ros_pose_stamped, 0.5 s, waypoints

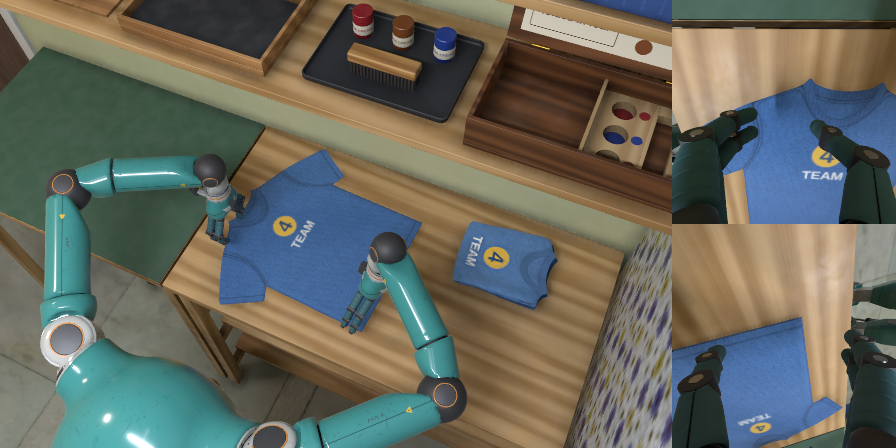R 504 -208 77, -14 15 -98, -98 15 16, 126, tips 0 -75 146, 12 74 147, -12 74 147. L 539 193 69, -1 0 -100, 100 0 -1, 58, tips 0 38 145, 12 -37 147, -12 -37 147. Base. Camera -51 -535 1506, 42 30 -86, 48 -88 -7
right_pose: {position: {x: 0.5040, y: -0.2084, z: 0.0771}, orientation: {x: 0.643, y: -0.759, z: -0.100, w: 0.005}}
right_gripper: {position: 0.1261}
right_thumb: {thumb_x: 0.0000, thumb_y: -0.0749, thumb_z: 0.1456}
right_index: {index_x: 0.0115, index_y: 0.0736, index_z: 0.1467}
right_middle: {middle_x: -0.0115, middle_y: 0.0736, middle_z: 0.1467}
left_pose: {position: {x: 0.5390, y: 0.1929, z: 0.0690}, orientation: {x: -0.707, y: -0.707, z: 0.002, w: 0.003}}
left_gripper: {position: 0.0578}
left_thumb: {thumb_x: 0.0000, thumb_y: 0.0379, thumb_z: 0.1453}
left_index: {index_x: 0.0115, index_y: -0.0370, index_z: 0.1467}
left_middle: {middle_x: -0.0115, middle_y: -0.0370, middle_z: 0.1467}
base: {forward: 0.0000, left: 0.0000, turn_left: 0.000}

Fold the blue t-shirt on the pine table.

right_pose: {position: {x: 0.5416, y: -0.1826, z: 0.0767}, orientation: {x: 0.708, y: -0.706, z: 0.004, w: -0.002}}
left_pose: {position: {x: 0.5388, y: 0.1930, z: 0.0686}, orientation: {x: -0.707, y: -0.707, z: 0.002, w: 0.003}}
left_thumb: {thumb_x: 0.0000, thumb_y: 0.0377, thumb_z: 0.1454}
left_index: {index_x: 0.0115, index_y: -0.0367, index_z: 0.1462}
left_middle: {middle_x: -0.0115, middle_y: -0.0367, middle_z: 0.1462}
base: {forward: -0.0002, left: 0.0002, turn_left: 0.000}
